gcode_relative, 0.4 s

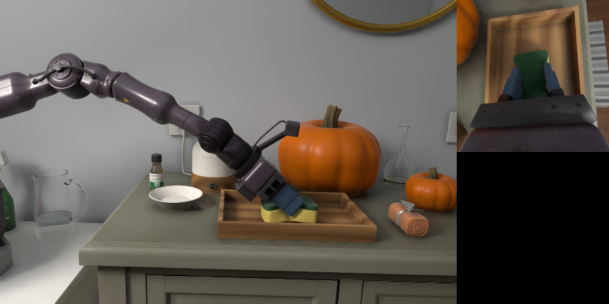R 699 -52 42, 76 8 -65, 10 -99 0, 38. Camera 588 -704 264, -1 98 -20, 100 1 2

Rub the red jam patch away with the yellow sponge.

G91 G1 X3.9 Y0.2 Z-3.1 A0.0 B0.0 C0.0 S34.5
